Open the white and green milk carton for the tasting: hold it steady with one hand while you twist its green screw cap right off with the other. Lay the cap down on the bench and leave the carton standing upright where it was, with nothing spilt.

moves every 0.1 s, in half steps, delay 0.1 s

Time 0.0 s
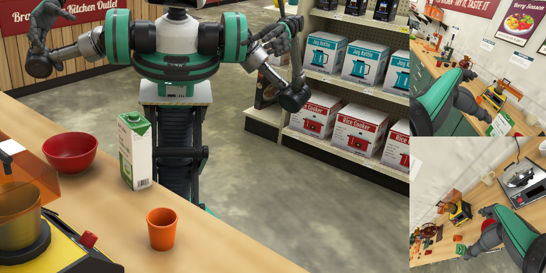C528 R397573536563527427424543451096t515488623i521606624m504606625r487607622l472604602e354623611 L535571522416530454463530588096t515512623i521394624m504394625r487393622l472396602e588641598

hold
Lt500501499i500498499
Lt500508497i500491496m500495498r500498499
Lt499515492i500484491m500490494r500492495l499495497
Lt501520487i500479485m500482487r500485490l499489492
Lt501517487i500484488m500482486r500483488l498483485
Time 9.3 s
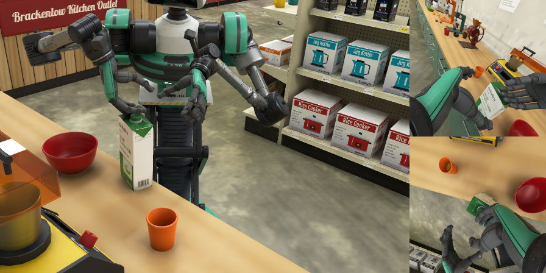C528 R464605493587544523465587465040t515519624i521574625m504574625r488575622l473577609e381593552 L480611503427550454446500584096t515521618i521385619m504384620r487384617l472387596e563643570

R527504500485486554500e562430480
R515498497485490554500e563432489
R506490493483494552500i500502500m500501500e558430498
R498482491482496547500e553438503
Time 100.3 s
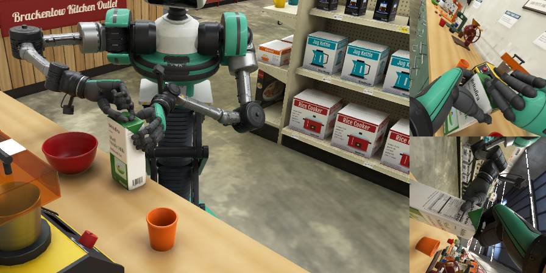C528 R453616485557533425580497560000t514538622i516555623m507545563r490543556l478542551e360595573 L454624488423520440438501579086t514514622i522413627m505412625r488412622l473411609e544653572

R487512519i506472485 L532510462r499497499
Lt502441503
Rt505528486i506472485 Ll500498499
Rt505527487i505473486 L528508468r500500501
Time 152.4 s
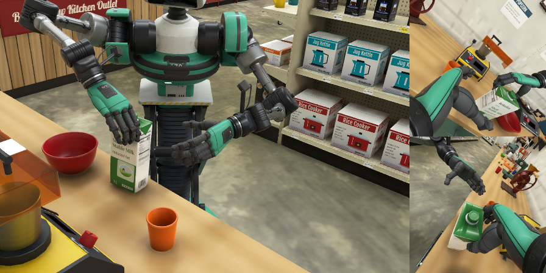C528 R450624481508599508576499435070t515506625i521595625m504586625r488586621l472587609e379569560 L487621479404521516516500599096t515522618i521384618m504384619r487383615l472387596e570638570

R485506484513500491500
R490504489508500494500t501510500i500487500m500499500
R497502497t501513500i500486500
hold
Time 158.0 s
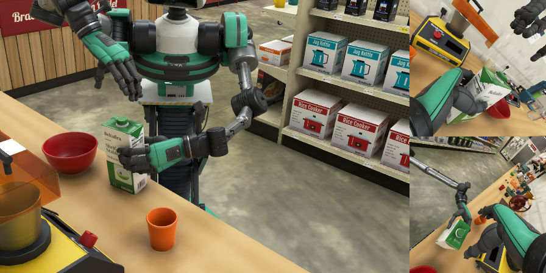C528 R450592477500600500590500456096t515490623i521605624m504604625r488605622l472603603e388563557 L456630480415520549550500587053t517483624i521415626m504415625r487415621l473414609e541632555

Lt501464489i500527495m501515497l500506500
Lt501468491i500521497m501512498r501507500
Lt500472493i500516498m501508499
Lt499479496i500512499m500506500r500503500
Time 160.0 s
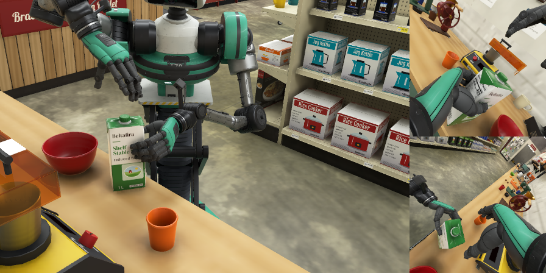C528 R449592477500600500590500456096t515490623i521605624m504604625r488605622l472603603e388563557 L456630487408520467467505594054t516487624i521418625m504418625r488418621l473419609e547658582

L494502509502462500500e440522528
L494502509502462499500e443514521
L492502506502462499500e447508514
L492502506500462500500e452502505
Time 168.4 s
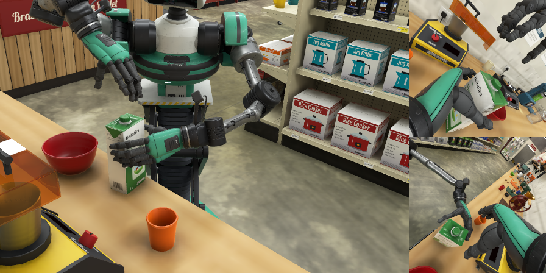C528 R450592477500600500590500456096t515490623i521605624m504604625r488605622l472603603e388563557 L454626483414520547547500588096t515521618i521387621m504386622r487386617l472389597e550627555

Lt500497501i500503501m500502500
L500498500t500497502i500502502m500503502r500503502l500503502
Lt500492505i500507504m500508504r500508504l500507505
Lt500490505i500510504m500511503r500512504l500510506
Lt500488504i500512503m500512502r500511502l500510506
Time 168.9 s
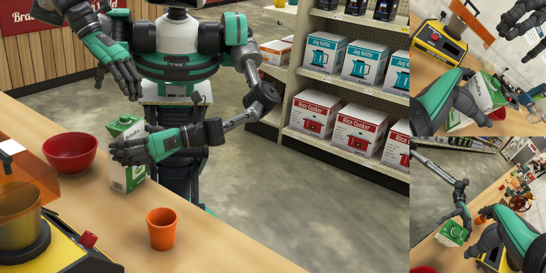C528 R450592477500600500590500456096t515490623i521605624m504604625r488605622l472603603e388563557 L454626484414520547547500588096t515517621i521391623m504390624r487390620l472392600e550628555

Lt500495501i500509501m500511500r500511500l500507504
Lt500501500i500501501m499500500r500506500l500505502
Lt500485503i500507502m500501500
Lt501465503i500518502m500506500r500505501
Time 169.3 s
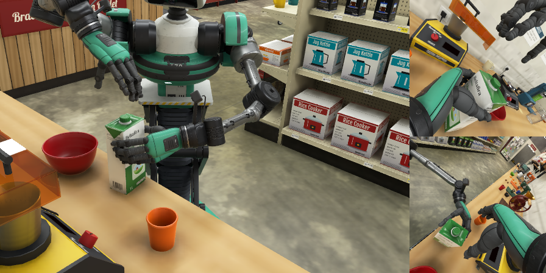C528 R450592477500600500590500456096t515490623i521605624m504604625r488605622l472603603e388563557 L454626484414520547547500588091t515509624i521402625m504403625r487403621l472402606e550628555

Lt502451500i499527501m500511500r500506501
L500498500498500500500t500456499i500524501m500510500r500507501
L500498500t500454497i500528499m500515499r500508501l500503502
Ll500504502
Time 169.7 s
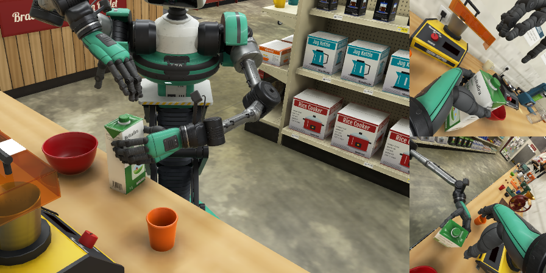C528 R450592477500600500590500456096t515490623i521605624m504604625r488605622l472603603e388563557 L454626484414521547548500588083t516502625i520404626m504404625r487403622l472404606e550627555

hold
hold
hold
L500498502
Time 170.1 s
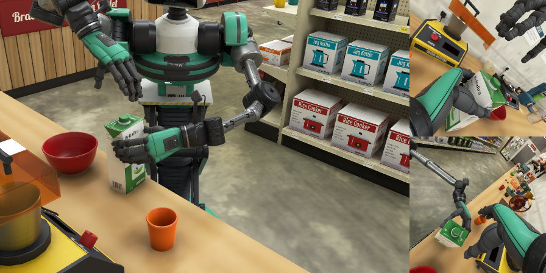C528 R450592477500600500590500456096t515490623i521605624m504604625r488605622l472603603e388563557 L454626484414521547548500588082t516502625i520405625m504404625r487404622l472406607e550627555

L500496502t499455497e504494499
hold
hold
hold
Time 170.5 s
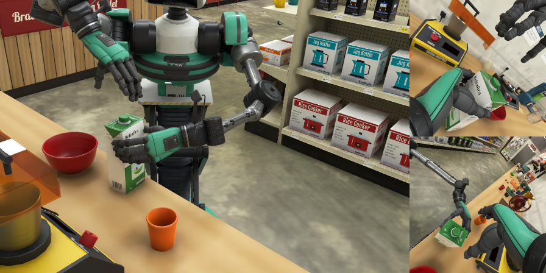C528 R450592477500600500590500456096t515490623i521605624m504604625r488605622l472603603e388563557 L454626484414521547548500588082t515502625i520405625m504404625r487404622l472406607e551627555

hold
L500498502e489516503
Le482528508
Le477530509
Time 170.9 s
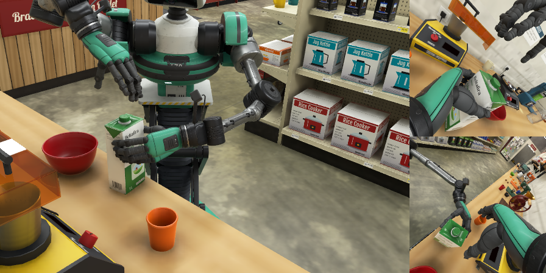C528 R450593477500600500590500456096t515490623i521605624m504604625r488605622l472603603e388563557 L454626484414521546547500588082t515502625i520405625m504404625r487404622l472406607e550628555

R501500504500502500500t500508501i500493501m500496500r500496500l500499501 L500500502500496500500t499456498i501527500e486530513
R506502510500506500500t500513501i500487501m500490500r500490500l501494503 L503500505500482500500e513536524
R510504517500510500500t500514501i500486501m500488500r500488500l501492504e488488516 L506500508500468500500
R514506520500512500500t500511500i501489500m500488500r500488500l501490504 L507500512500462500500
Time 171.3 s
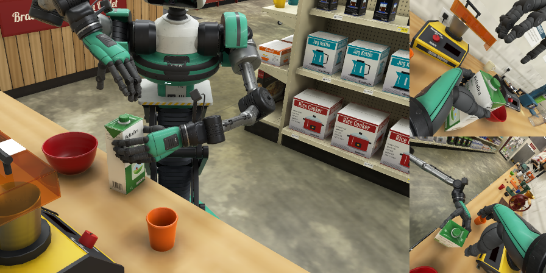C528 R450593477500600500589500455091t515494624i520600625m504601625r488602622l472602603e388563557 L454625484413521544545500589082t515502625i520405625m504405625r487404622l472406607e548634558

R514508520500512500500t500511500i501489500m500488500r500488500l500489503 L505498514500462500500
R510514517500512500500t500512500i500490500m500488500r500488500l500490502 L505500512500462500500
R507514514500512500500t500510500i500490500m500488500r500488500l500489501 L503500511498464500500
R507516514500512500500t500507499i500497499m500498499r500494500l500494500 L501500515498466501500
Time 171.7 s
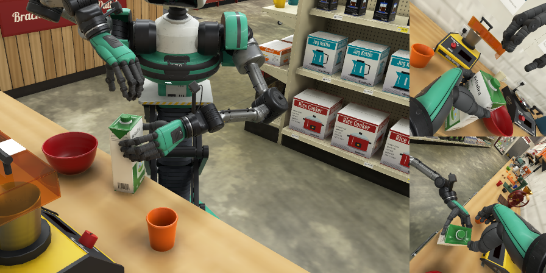C528 R453594481500600500585500448059t515510625i521583626m504585625r488586622l473587609e385560561 L455626485404522519519499598082t515502625i520405626m504405625r487404622l472406607e561636564

R507516514500512500500t500499500i500498500m500498500r500499500l500499500 L499500514500466502500
R507516512500512500500t500499500i500499500r500498500l500498500 L499500512500464500500
R506518510500512500500t501514498i500490499m500494500 L498502510500462500500
R504520509500512500500t500502500i500498500m500497500l500498500 L500502508500460500500
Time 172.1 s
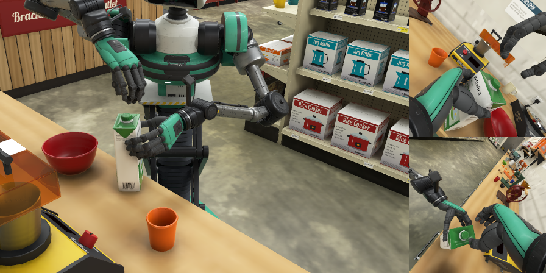C528 R454598484500600500580500439046t515516625i521577626m504578625r488578622l473581610e383559563 L456625487403522491491500600082t515502625i520406626m504405625r487404622l472406607e560644570

R502520507500510500500l500499500 L501504506500460500500e437556538
R503520505 L501504506500460500500e446540528
R501522502e499496504 L501504506500462500500e452528519
R501522502e499496504 L501504506500462500500e455520514
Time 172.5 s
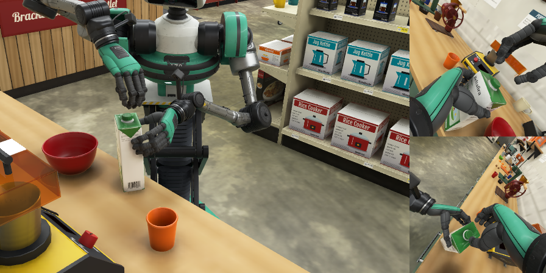C528 R455602486500600500575500434040t515519624i521575625m504575625r488576622l473578610e382559564 L456625488409521464464500593082t515502625i520406626m504405625r487404622l472406607e549655577

R501518502e499496504 L499504506500466500500e463512507
R500514500 L500504502500478500500
R500510500
R502506500 L501504496500498498500t498456498i501526500m500514500r501507500l499502501
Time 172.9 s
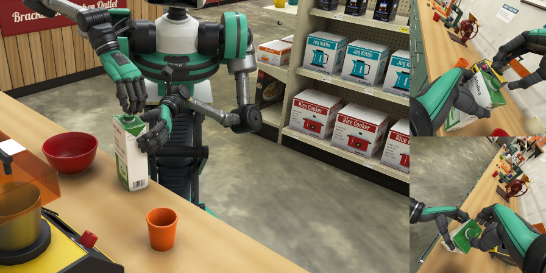C528 R455606486500600500575500434041t515519625i521575626m504575625r488576622l473578610e382558565 L457625488419520445444499583082t515502625i520406626m504405625r487404622l472406607e542658579

hold
hold
hold
hold
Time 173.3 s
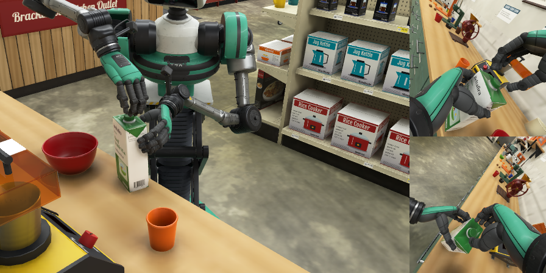C528 R456607486500600500576500434041t515519625i521575626m504575625r488576622l473578610e382558565 L457625488419521445444499583082t515502625i521406626m504405626r488404622l471406608e542658579

hold
R499500498
Lt497456498r500508501l501502501
R500500498
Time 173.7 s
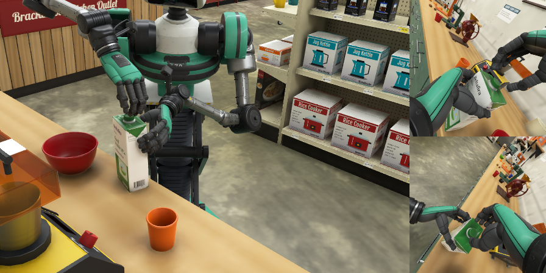C528 R456607486500600500576500434041t515519625i521575626m504575625r488576622l473578610e382558565 L457625488419521445444499583082t515502625i521406626m504405626r488404622l471406608e542658579

hold
Ll500503501
hold
R496508499500496500500
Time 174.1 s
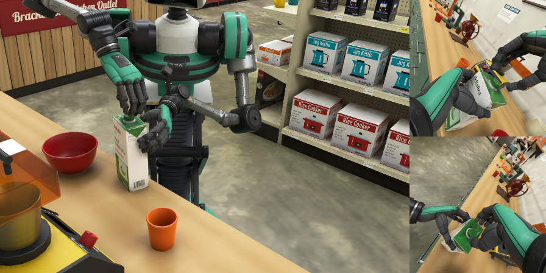C528 R456607486500600500576500434041t515519625i521575626m504575625r488576622l473578610e382558564 L457625488419521445444499583082t515502625i521406626m504405626r488404622l472407608e542658579

R492516500500490500500
R490524500500488500500 Lt496456498r500507500l500501500
R494528499
R499526498
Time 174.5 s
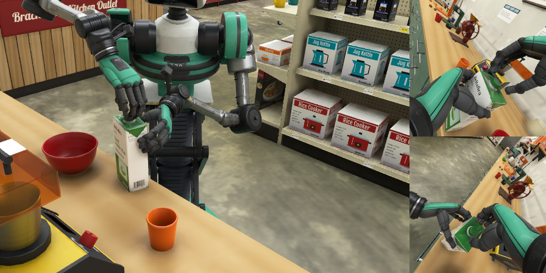C528 R454610486500600500579500439041t515519625i521575626m504575625r488576622l473578610e381561564 L457625488419521445444499583082t515503625i521406626m504405626r487404622l472408608e542658579

R500520500
R500512500
hold
R498506500500498500500
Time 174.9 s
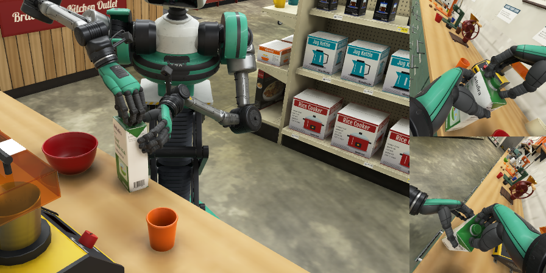C528 R455614486500600500580500439041t515519625i521575625m504575625r488576622l473578610e380562563 L457625488419521445444499583082t515503625i521406626m504405626r487404622l472408608e542658579

hold
hold
R499500498i500501500
R499496498t500503500i500497500m500498500r500497500l500499500
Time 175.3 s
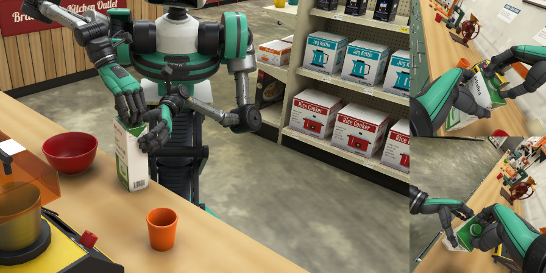C528 R455614486500600499580499440041t515519625i521575625m504575625r488576622l473578610e380562563 L457625488419521445444499583082t515503625i521406626m504405626r487404622l472408608e542658579

R499494496t500509500i500491500m500492500r500491500l500493500
Rt500512500i500488500m500488500r500488500l500490500
Rt501509498i500496499m500498499r500494500l500493500
Rt502525492i499487496m501493498r500495500l500493500
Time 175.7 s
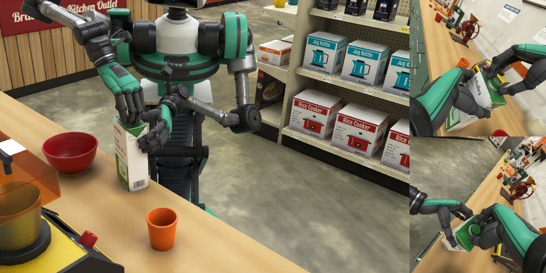C528 R454613485500600500580500440026t515526625i521567626m504568625r488568622l473572610e381562563 L457625488419521445444499583082t515503625i521406626m504405626r487404622l472408608e542658579

Rt504537484i499481493m501491497r500497500 Lt495457498r500508500
Rt505538482i499478492m500490497
R500498500t506537481i499476491m500490496r500498500l500497500
Rt505535483r500498500
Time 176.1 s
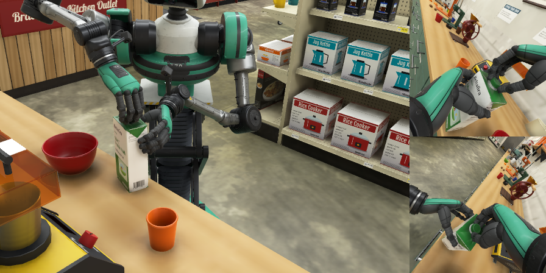C528 R454614486500600500580500440018t514532623i521566625m504564624r488563622l472565610e381562563 L457625488419521445443499582082t515503625i521406626m504405626r487405622l472408608e542658579

Rt505531486i499478492m501491497
Rt504528488i498482494m501492497
R500498498500494500500t503523492i498485496m501494498
R502498499500456500500t503520493i498486496
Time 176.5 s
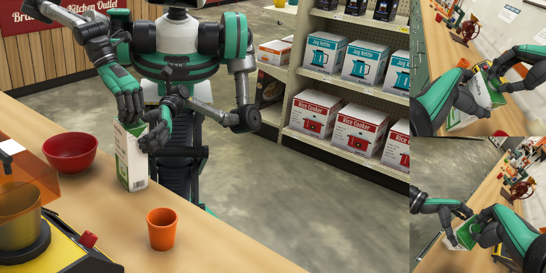C528 R454614486500600500580500440018t515532623i522566625m504564624r488561622l472563610e380562563 L457625488419521445443499582082t515503625i521406626m504405626r487405622l472408608e542658579

R500498498500416500500t502518494i499486496m501495498
R500498498500394500500t501517494i499488496m500496498
R502498499500390498500t500516495m500497499
R504498499500388498500
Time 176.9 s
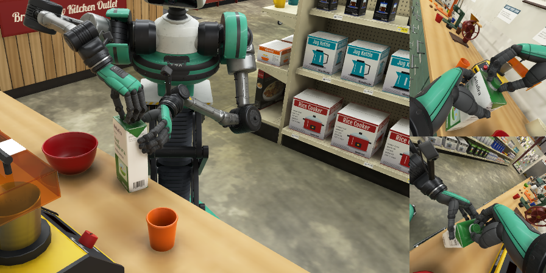C528 R454614485499600500597501475019t516531624i521566625m504564624r488561622l472563610e384570555 L457625488419521445443499582082t515503625i521406626m504405626r487404622l472408608e542658579

R502498500500394498500t501519494i500487497m501496499
R502498500500420500500t501520493i500486496
R502498500502450500500t501521493i499485496m500494498r500499500l500499500
R501498502502466500500t500520493m500494498
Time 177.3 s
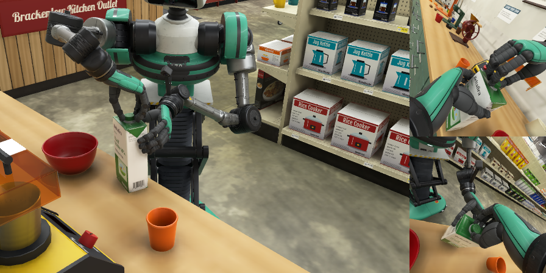C528 R454614485500600499588500548019t516531624i521566625m504564625r488561622l472563610e403576544 L457625488419521445443499582082t515503625i521406626m504405626r487404622l472408608e541658579

R501498502500470500500
R502498500500470502500t500519494i499486496m501495498 L498502500
R502500500500470502500t500518494i500487496m501496498 L498502500
R502502500502470500500t499517494e561494496
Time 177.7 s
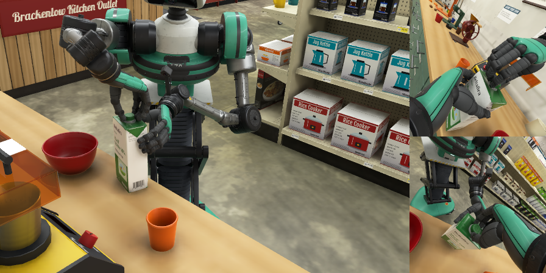C528 R454613485500600500571500570019t516531624i521566626m504564625r488560622l472562610e413578542 L457625488419521445443499582082t515503625i521406626m504405626r487404622l472408608e541658579

R500500500500476500500t499516495
R500498500i499488497m500496499e530490503 Le500502502
Rt500518494i499487496
Lm500514500r500509501l500499500
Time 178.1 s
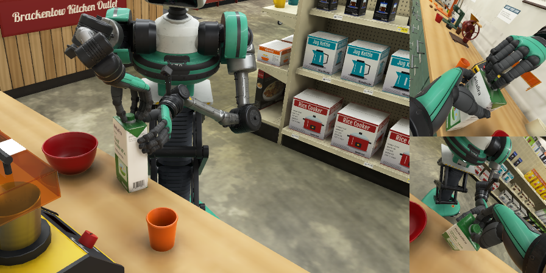C528 R454614485500600500559500581019t515530624i522565626m504564624r488560622l472562610e422577541 L457625488419521445443499582082t515503625i521406626m504405626r487404622l472408608e541658579

hold
Rt500509497i499494498m500498499 Ll501501500
Rt501500500i499500500m500501500
Rt500499500i500501500r500501500l500501500 Lt496458498r500508501l500501500
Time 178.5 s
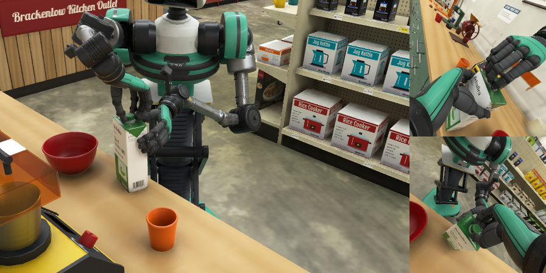C528 R454613485500600500559500581019t515530624i522565626m504564625r488560622l472562610e422576541 L457625488419521445443499582082t515502625i521406626m504405626r487404622l472407608e541658579

Rt500499500i500502500m500502500r500502500l500502500
Rt499499500i500502500m500502500r500503500l500503500
Rt500498500i500503500m500503500r500504500l500504500
Rt500494500i500504500m500505500r500510500l500509500
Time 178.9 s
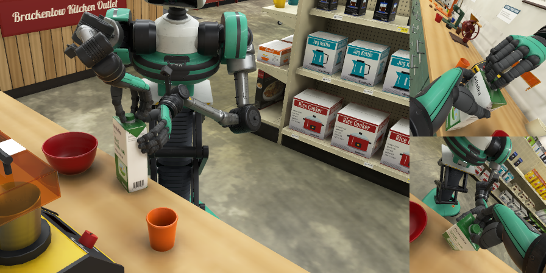C528 R454613485500600500559500581024t515528624i522568626m504565625r488561622l472563610e422576541 L457625488419521445443499582082t515503625i521406626m504405626r487404622l472407607e541658579

Rt500495500r500509500l500509500
Ri499501500
Rm500501501
R500500500500518500500
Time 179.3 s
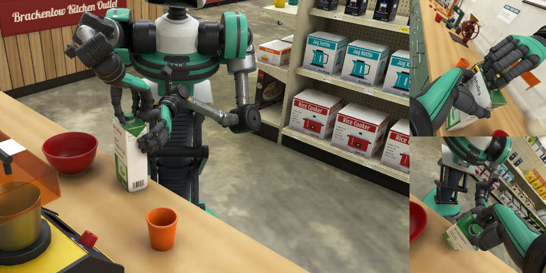C528 R454613485500600500559500581033t515523624i522572626m504571625r488571622l472573610e422576541 L457625488419521445444499583082t515503625i521406626m504405626r487404622l472407607e541658579

R500500500500554500500
R498498501500584500500
R495498503500600498500
R498498501500608498500
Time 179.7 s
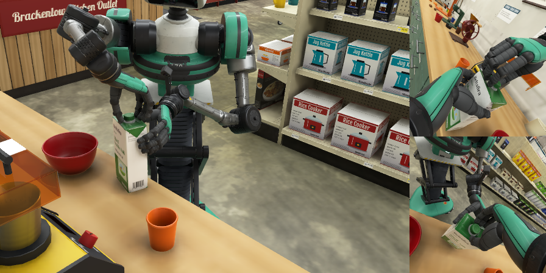C528 R454614485499600500582501557034t515522624i521571626m504571626r488572622l472574610e408571545 L457625488419521445444499583082t515503625i521406626m504405626r487404622l472407608e541658579

R500498502500610498500
R501498502500610498500e416466566
R500498502499612498500
R500498500499602498500t500503500i500495500m500496500r500496500l500497500
